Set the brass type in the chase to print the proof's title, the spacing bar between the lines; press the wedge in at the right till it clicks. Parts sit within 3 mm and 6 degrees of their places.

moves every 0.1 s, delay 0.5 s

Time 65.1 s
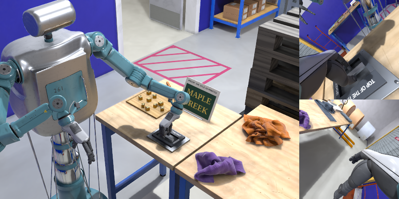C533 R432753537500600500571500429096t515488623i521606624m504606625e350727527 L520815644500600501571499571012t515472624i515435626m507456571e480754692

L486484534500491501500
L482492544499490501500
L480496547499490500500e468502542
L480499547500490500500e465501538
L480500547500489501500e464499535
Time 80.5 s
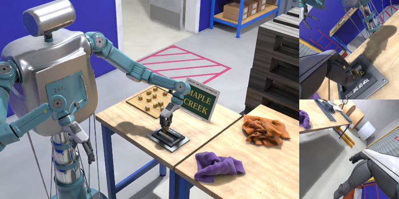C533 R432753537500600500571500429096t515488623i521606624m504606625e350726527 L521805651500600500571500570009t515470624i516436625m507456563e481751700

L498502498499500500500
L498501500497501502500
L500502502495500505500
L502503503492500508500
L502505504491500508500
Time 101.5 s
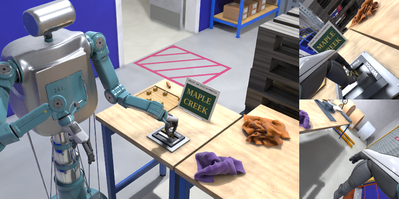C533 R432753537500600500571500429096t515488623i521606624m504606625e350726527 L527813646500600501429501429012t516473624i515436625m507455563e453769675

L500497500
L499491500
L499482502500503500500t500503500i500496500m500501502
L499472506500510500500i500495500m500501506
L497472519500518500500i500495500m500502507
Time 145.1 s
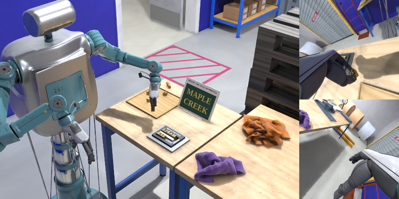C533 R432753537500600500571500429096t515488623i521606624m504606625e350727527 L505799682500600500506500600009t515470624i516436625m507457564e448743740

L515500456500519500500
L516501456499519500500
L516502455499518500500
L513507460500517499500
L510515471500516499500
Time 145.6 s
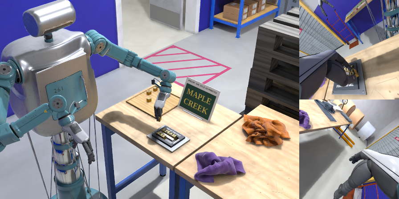C533 R432753537500600500571500429096t515488623i521606624m504606625e350727527 L513799659500600501539499592009t515470624i516436625m507456563e472744724

L506515483499512499500
L502508493
L500502499500501500500
L500500500500500500500
L500499500
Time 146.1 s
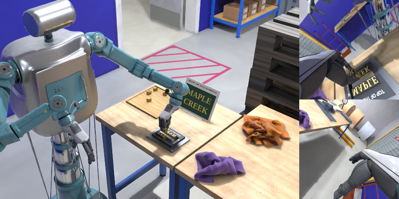C533 R432753537500600500571500429096t515488623i521606624m504606625e350727527 L520803638500600501567499574009t515470624i516436625m507456563e486747698

hold
hold
L503506502495500505500
L505512504490500510500
L505513503491500509500
L502510501495500505500
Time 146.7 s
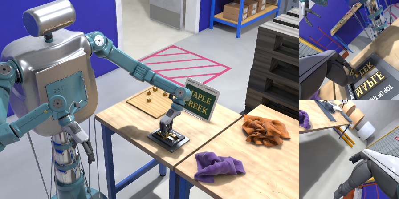C533 R433753537500600500571500429096t515488623i521606624m504606625e350727527 L520805637500600500571500571009t515470624i516436625m507456563e486747695

L501506501
L501502502501500499500
L501501501504500496500
L499502500506500494500
L497503499507500493500
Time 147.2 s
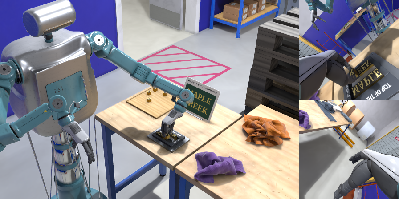C533 R433753537500600500571500429096t515488623i521606624m504606625e350727527 L522810637489599489570515570009t515470624i516436625m507456563e488747688

L496503499508500492500
L497503500
L497503502502500498500
hold
L499501501
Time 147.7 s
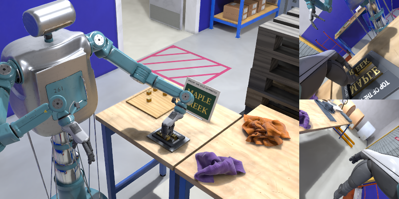C533 R432753537500600500571500429096t515488623i521606624m504606625e350727527 L521811638494600494570508570009t515470624i516436625m507456563e486748691

L499501501
hold
hold
Lt501495499i500506498
Lt500501500i500501500
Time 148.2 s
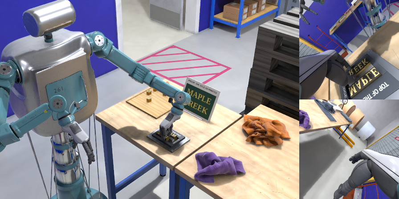C533 R432753537500600500571500429096t515488623i521606624m504606625e350727527 L520813638501600500571499571009t515470624i516436625m507456563e485749693

Li500499500
Lt500501500i500498500
Lt500502500i500498500
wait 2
Lt500502500
L500497500
L500491500t500503500
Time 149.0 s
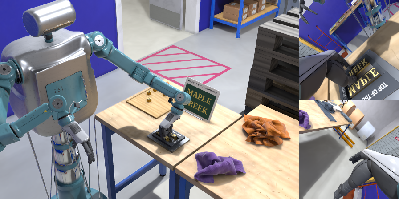C533 R432753537500600500571500429096t515488623i521606624m504606625e350727527 L520813638500600501571499571012t515472624i515433626m507456563e485749693

L500482503500497500500t501506500i501495500m500501502
L500471507500491500500t500504500i500495500m500501506
L501470520500485500500m500500507
L501479539500480500500m500500506
L501489552499477501500t500501501m500500506
L500495557499476501500
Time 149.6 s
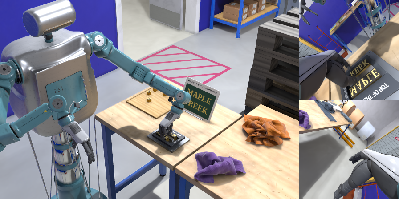C533 R433753537500600500571500429096t515488623i521606624m504606625e350727527 L520809638501600501570499572016t515475624i515432626m507456563e485748695

L500498557500476500500e469489547
L501500557501476500500
L501501557500476500500
L501501557500476500500
L500500557500476500500
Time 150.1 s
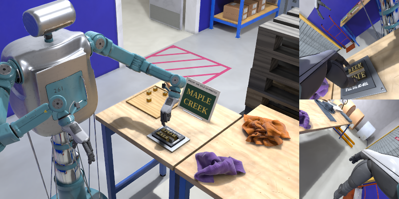C533 R432753537500600500571500429096t515488623i521606624m504606625e350727527 L521799659500600500540500592021t515478624i515428626m507457573e477743721

L500500557501476500500
L501500557501476500500
L501501557501476500500
L501501557500476500500
L500500557500476500500
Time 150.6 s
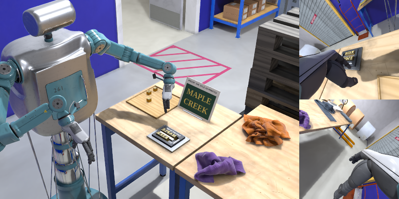C533 R432753537500600500571500429096t515488623i521606624m504606625e350726527 L521799688500600500496500600021t515478625i515428626m507457574e459740738

L501500557501476500500
L501501556501476500500
L501502556501476500500
L501503556501476500500
L500509548500478500500
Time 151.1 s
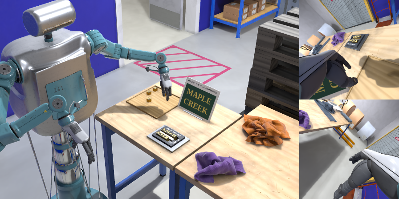C533 R432753537500600500571500429096t515488623i521606624m504606625e350726527 L522799719500600499454501589021t515478625i515428626m507457574e444739743

L500518533500481499500
L501519518501487500500
L501511507501494500500
hold
hold
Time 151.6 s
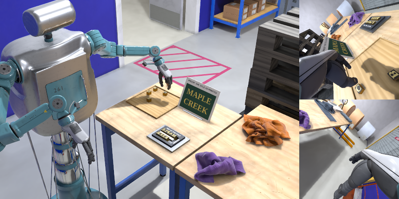C533 R432753537500600500571500429096t515488623i521606624m504606625e350726527 L522801748500600500421500561021t515478625i515428626m507457574e439739745

hold
L499512499500497500500
L499522499500495500500
L499521499
L500514500t500496500i500504500
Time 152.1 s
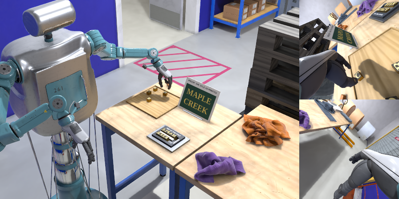C533 R432753537500600500571500429096t515488623i521606624m504606625e350726527 L523806752500600500414500551021t515478625i515428626m507457574e439741743

L500509500t500495499i500504499
L501505500t501491498i501508498m500500498
Lt500495500i500504500m500500501
hold
L500500500t500503501i500497501
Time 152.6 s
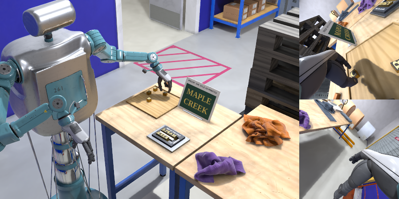C533 R432753537500600500571500429096t515488623i521606624m504606625e350726527 L522813752500600500412500547020t515478625i515429626m507457574e440744740

Lt500498499i500502499m500500499
Lt501490497i501510497m500500497
Lt501487497i501513497
Lm500500497
L500497500m500500497
L500486500m500500497
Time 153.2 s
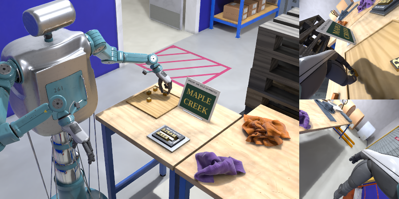C533 R432753537500600500571500429096t515488623i521606624m504606625e350726527 L523815752500600500412500547012t515472624i516433625m507457574e440745740

L500473498500502500500m500500497
L500466485500510500500m500500497
L500467470500519500500e498485511
L501476457500523500500m500500497
L501488448500524501500
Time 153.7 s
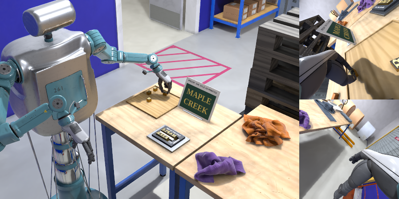C533 R433753537500600500571500429096t515488623i521606624m504606625e350726527 L523813752500600500412500547008t516470624i515436625m507457569e440744741

L501496444499524501500
L502498444499524500500m500499498
L501499444499523500500
L501500443500524500500
L501500444500524500500
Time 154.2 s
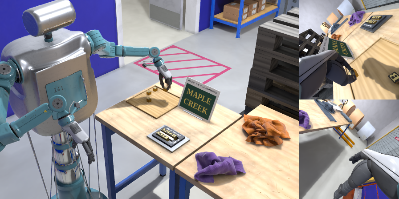C533 R432753537500600500571500429096t515488623i521606624m504606625e350726527 L523799735500600501431499572008t515470624i515436625m507457565e439739745

L501500444500523500500
L501500444499523500500
L501500444499524501500
L502499444499524500500
L502500444500523500500
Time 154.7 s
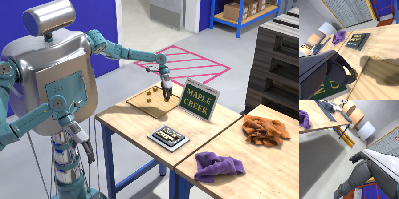C533 R432753537500600500571500429096t515488623i521606624m504606625e350726527 L523799705500600501468499595009t516470624i515436625m507456563e450740741

L501500444500523500500
L501499444499523500500
L501499444499523500500
L501500443499523500500
L501502443500524500500
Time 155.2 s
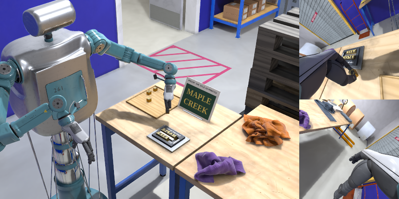C533 R433753537500600500571500429096t515488623i521606624m504606625e350726527 L523799675500600501511499599009t515470624i515436625m507456563e468741731

L502504445500523500500
L502511457500520500500
L501516472499517500500t500490497
L500512487499510500500
L500504496
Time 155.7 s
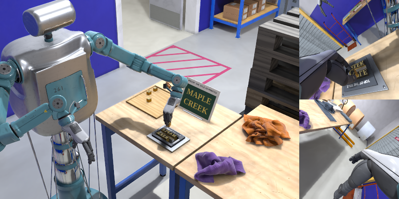C533 R432753537500600500571500429096t515488623i521606624m504606625e350726527 L524800646500600501551499586009t516470624i515436625m507456563e484745707

hold
hold
hold
hold
L503506503495501505500
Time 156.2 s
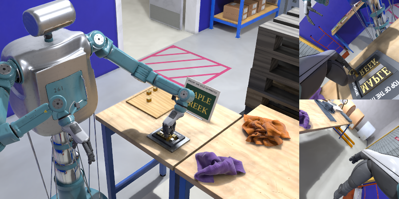C533 R433753537500600500571500429096t515488623i521606624m504606625e350726527 L524805633500600500571500571009t515470624i515436625m507456563e489745688

L505512505490501510500
L504512503490501509500
L502509501494501505500
L501506501
L501503502501500499500
L501501502504500497500
